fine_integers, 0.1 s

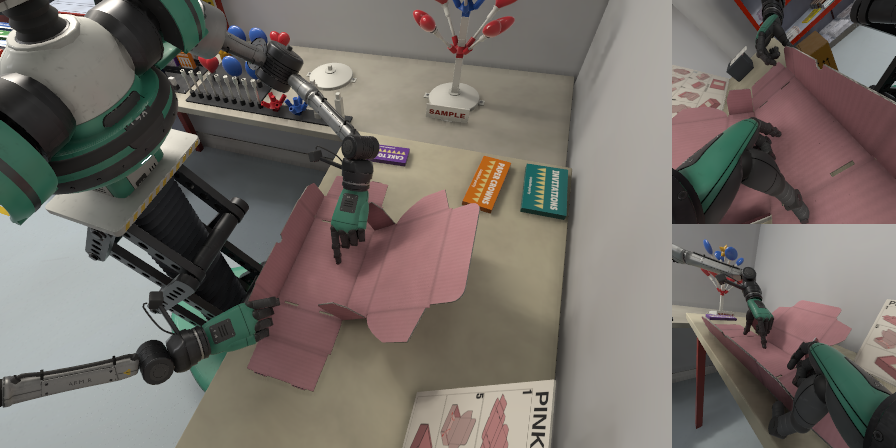R 322 -129 34, 9 62 -78, 76 46 45, 34, tips 15 13 109, 15 81 110, 6 43 74, -10 40 66, -21 39 59. L 418 100 12, 2 -2 -100, -3 100 -2, 76, tips 15 17 120, 15 -105 124, 6 -44 74, -10 -40 66, -22 -39 59. Base. Camera 670 -374 773, -30 53 -79, 92 37 -11
32179,-12938,3438,-12186,-25110,-9345,3350,1512,1349,10918,1532,8051,11004,607,4346,7390,-989,4020,6621,-2141,3917,5950,41837,9999,1169,-397,31221,-241,7607,1470,1671,12014,1506,-10507,12375,633,-4364,7389,-999,-3994,6580,-2166,-3931,5949,0,0,0

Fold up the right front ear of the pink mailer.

34332,-12708,4210,-10522,-25934,-9729,3369,1506,1330,10921,1529,8054,10999,618,4349,7330,-1029,4029,6561,-2078,3914,5883,41525,10437,-166,-304,31345,461,6123,1452,1573,12095,1767,-9100,12693,634,-4365,7399,-1001,-3994,6584,-2145,-3933,5959,-21,16,4
